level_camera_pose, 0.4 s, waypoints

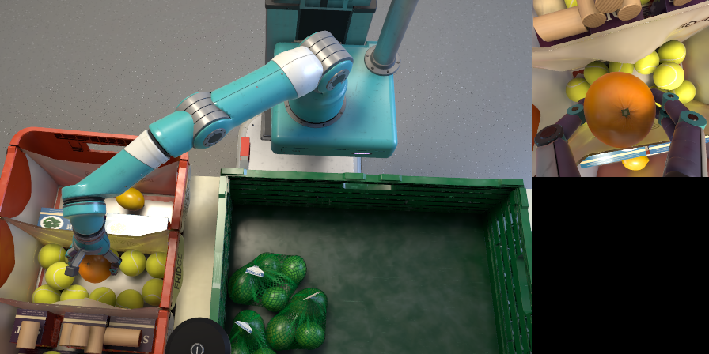R -356 1112 236, -14 94 -32, -97 -6 25, 63, tips 0 -40 122, 10 37 123, -10 37 123. Camera 1875, 1 93 37, 100 -1 0
R411778309486594468403494525063t500500500i500500500m500500500

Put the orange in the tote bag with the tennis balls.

R411802309486594469403494525048t500520498i500484498m500485498
